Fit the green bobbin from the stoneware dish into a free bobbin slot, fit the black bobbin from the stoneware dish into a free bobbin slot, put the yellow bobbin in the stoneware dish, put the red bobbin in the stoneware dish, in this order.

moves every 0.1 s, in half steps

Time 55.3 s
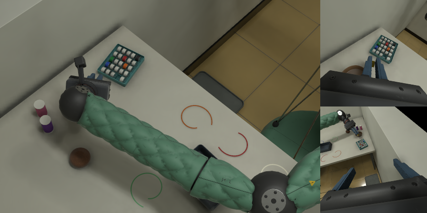C560 R549706530438564456437493577110e644778574 L471764425510562578599500488011e579726324

R503496500 L451504462501462501500
L451506462501462501500
L452506463503464500500
L464510471503472500500
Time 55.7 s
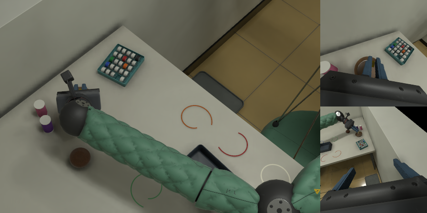C560 R549706530438564455437493577110e644778574 L461766418490561578599500513011e582728320

L476510479501480501500
L487506488
hold
hold
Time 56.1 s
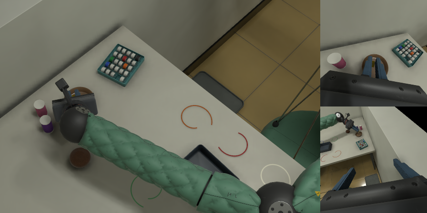C560 R549706530438564455437493577110e644778574 L456768414481560577597500524011e583729320

L504496498500498500500
hold
hold
L503510500
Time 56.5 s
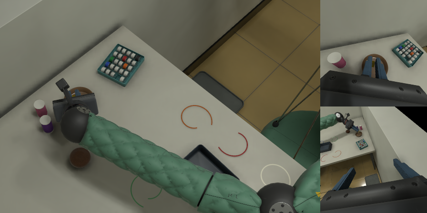C560 R549706530438564455437493577110e644778574 L456768414480560577597500525011e583729319

L501522501
L501520501
L501512499
L503508497e492498515
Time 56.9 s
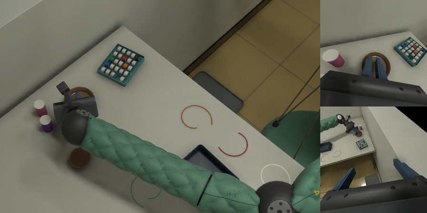C560 R549706530438564455437493577110e644778574 L456773414480560577597500525011e583731321

L503504497e492498515
hold
hold
L503500500500500500506
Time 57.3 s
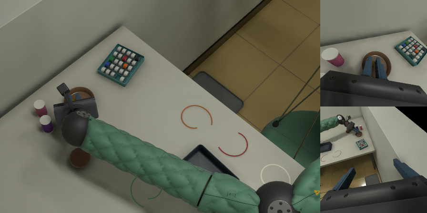C560 R549706530438564455437493577110e644778574 L456774414480560577597500525011e583731321

hold
hold
hold
hold
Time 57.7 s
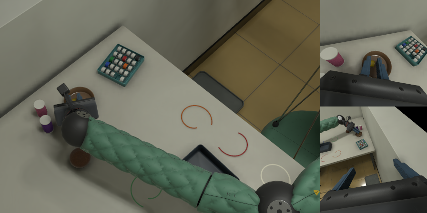C560 R549706530438565455437493577110e644778574 L456774414480560577597500525017e583731321

hold
hold
L507478504499504501500
L516462512499508501500
L535464533500520500500
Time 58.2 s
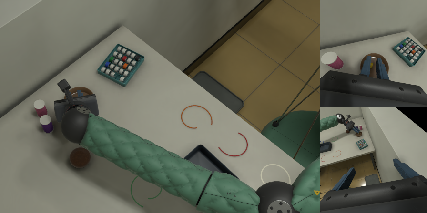C560 R549706530438564455437493577110e644778574 L457770416482561577597500522017e583729320

L556478555499532501500
L565486568497538500500
L565488568497538500497e477494547
L566492570497538500500e475492550
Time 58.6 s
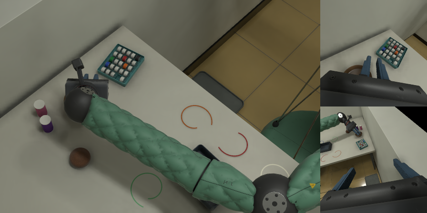C560 R549706530438564455437493577110e644778574 L470767430503562578600501496017e580729325

L565498563497538500500e478496552
L566502567499540499500e477500562
L563508564499538499500e478502566
L566512570497538500500e480502571
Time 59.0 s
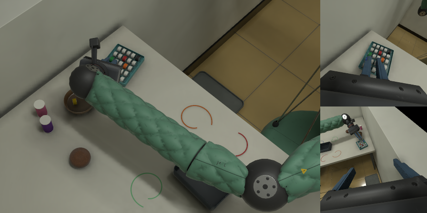C560 R549706530438564456437493577110e644778574 L484769444525563573595500467014e576729334

L562512563497536500500e481500569
L539512537499524501500
L519512514500510500500
R503496497 L506508500
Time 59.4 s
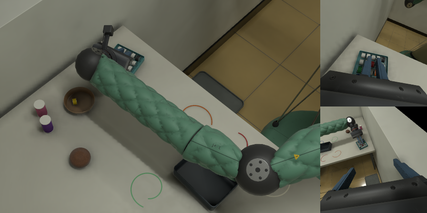C560 R549706530438564455437493577110e644778574 L493772454537564567587500451014e575729342

L503506500
hold
hold
L503496500
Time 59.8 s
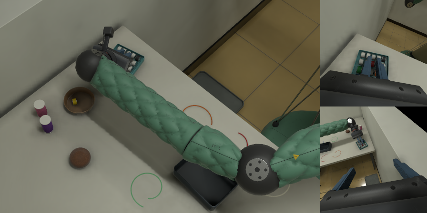C560 R549706530438564456437493577110e645778574 L493774454538564567587500451014e575730343

hold
hold
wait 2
L503498497
L503500497
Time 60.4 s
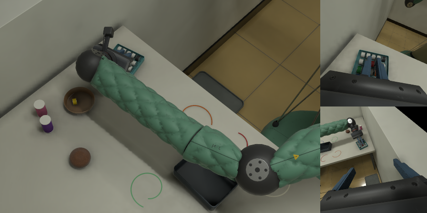C560 R549706530438564455437493577110e644778574 L493774454538564567587500451014e575730343

L501502499
L503502500
hold
hold
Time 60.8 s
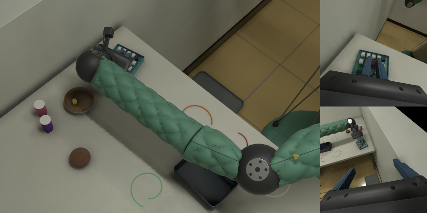C560 R549706530438564455437493577110e645778574 L493774454538564567587500451014e575730343

L503502497
L503502497500500500495
hold
hold
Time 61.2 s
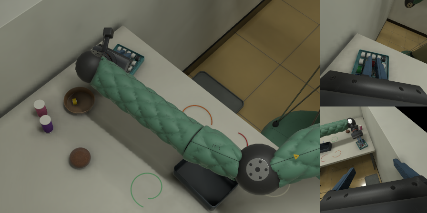C560 R549706530438564455437493577110e645778574 L493774454538564567587500451011e575731343

L504504498
hold
hold
hold
L503492500
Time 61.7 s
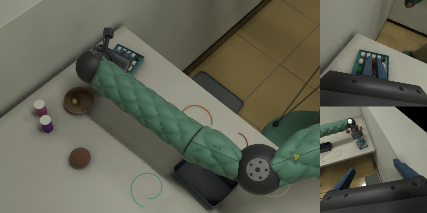C560 R549706530438564455437493577110e644778574 L493774454538564567587500451011e575731343

L503480500
L504470498
L503468497
L498470493
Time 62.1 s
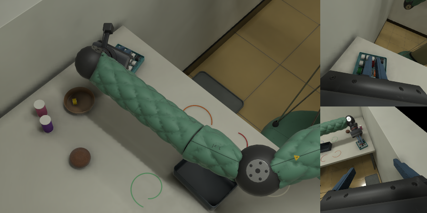C560 R549706530438564455437493577110e644778574 L493769454538564567587500451011e575729342

L492472485500498500500
L481478470500486500500
L469484454501472501500e509498463
L463488443503464500500e514502454
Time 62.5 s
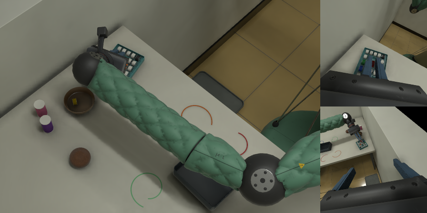C560 R549706530438564455437493577110e644778574 L487765446528564572593501464011e576727336

L457488437503462500500e516504458
L455490439503464500500e518506465
L454494438503464500500e516506466
L457500437503464500500e517508469
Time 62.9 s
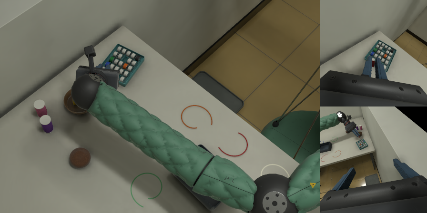C560 R549706530438564455437493577110e644778574 L477764433507562578600500491011e580728324

L457504437503464500500e517508472
L454506438504462501500e517510475
L455510439503464500500e516510479
L467512452503472500500e509508490
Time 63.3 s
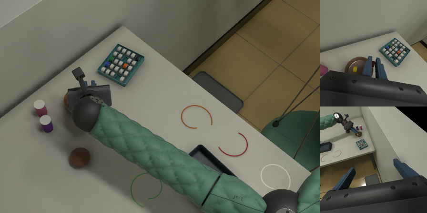C560 R549706530438564455437493577110e644778574 L467766419486561578598500518011e585729316

L478514464501480501500e505508497
L489508482e500508508
hold
L503496500500498500500
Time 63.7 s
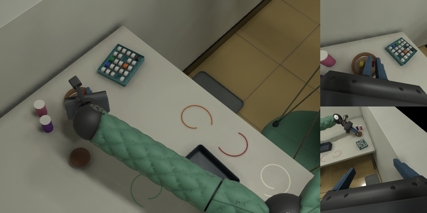C560 R549706530438564455437493577110e645778574 L464768416481560577597500524011e586730314

hold
hold
L501508499
L501520499
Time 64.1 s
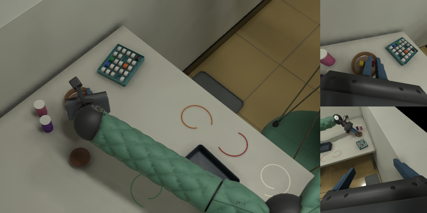C560 R549706530438564456437493577110e645778574 L464770416480560577597500525011e587731314

L503520500
L501514499
L504508498
L504504498
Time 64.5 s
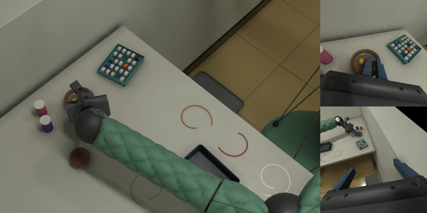C560 R549706530438564455437493577110e645778574 L464774416480560577597500525011e587733315

L503500500
hold
hold
L501500499499500501506
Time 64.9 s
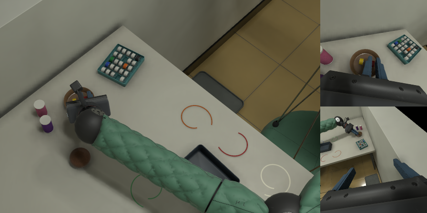C560 R549706530438564455437493577110e645778574 L464774416480560577597500525011e587733315

hold
L501500499500500500500
hold
L503496500
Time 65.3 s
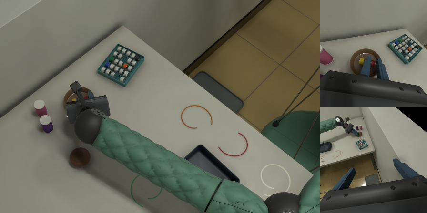C560 R549706530438565455437493577110e645778574 L464774416480560577597500525017e587733315

hold
L504494498
hold
hold
hold
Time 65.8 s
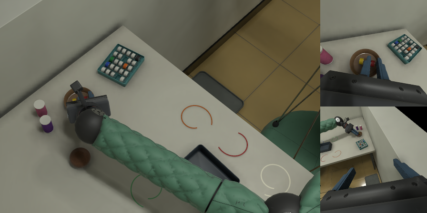C560 R549706530438564455437493577110e645778574 L464774416480560577597500525017e587733315

L501476499
L504456496500500500513
L506442484
L510440471500500500533e498474482
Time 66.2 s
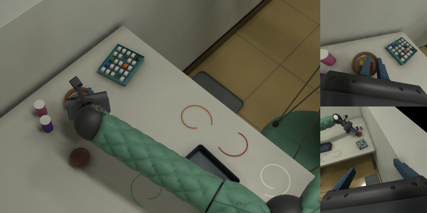C560 R549706530438564455437493577110e645778574 L465767415480561577597500525027e587730312

L512432460e501468472
L514426451500500500521e504470469
L515428450e505474470
L514430454e504474474
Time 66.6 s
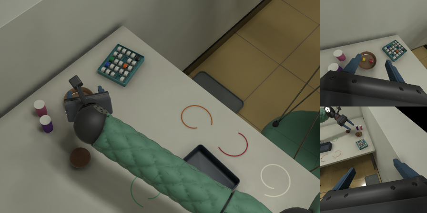C560 R549706530438564455437493577110e645778574 L467752405480561577597500525070e590723303

L510454471e499484489
Le495496506
hold
hold
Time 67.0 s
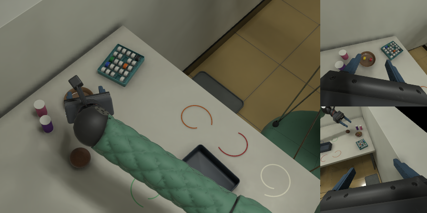C560 R549706530438564456437493577110e645778574 L468746402480561577597500525070e590721300

R504496498
hold
hold
L501496499
